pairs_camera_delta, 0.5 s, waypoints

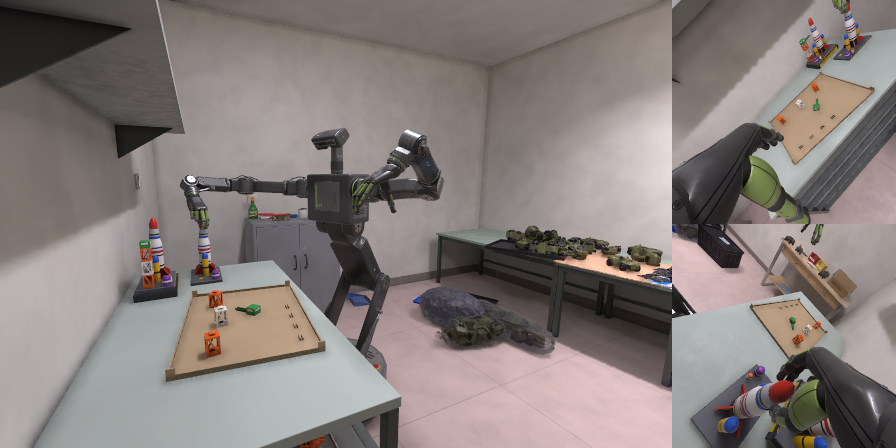R -623 8 1424, 0 99 15, 66 11 -74, 34, tips 15 22 124, 24 71 125, 6 72 125, -10 40 66, -21 39 59. L 116 -44 917, -1 99 15, 99 -2 16, 96, tips 15 12 123, 21 -106 124, 4 -106 125, -13 -107 122, -28 -104 102. Base. Camera 459, 0 -99 -15

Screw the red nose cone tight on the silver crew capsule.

R: position x=+0 y=+0 z=+0 rotation rx=+0.5 ry=+33.5 rz=+5.1 grip=-10 thumb thumb_x=+1 thumb_y=+2 thumb_z=+0 index index_x=+0 index_y=-6 index_z=+0 middle middle_x=+0 middle_y=-8 middle_z=+1 ring ring_x=+0 ring_y=+0 ring_z=-1 little little_x=+0 little_y=+0 little_z=+0 | L: position x=+0 y=+0 z=+1 | base forward=+0 left=+0 turn_left=+0.0
